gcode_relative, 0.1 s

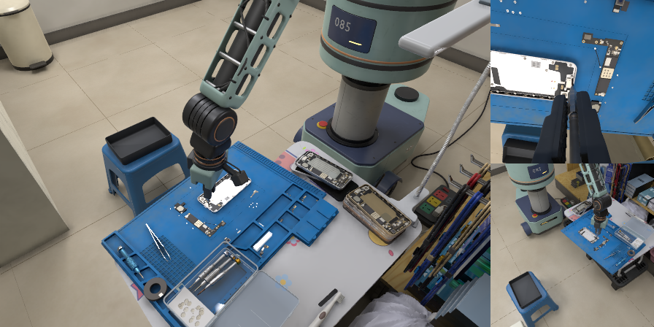R 705 86 479, 5 -8 -100, 87 49 0, 10. Camera 945 521 1083, -44 -55 -71, -77 63 -1

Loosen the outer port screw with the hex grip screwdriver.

G91 G1 X-0.6 Y-0.4 Z0.0 A-0.2 B0.1 C9.4 S0.0
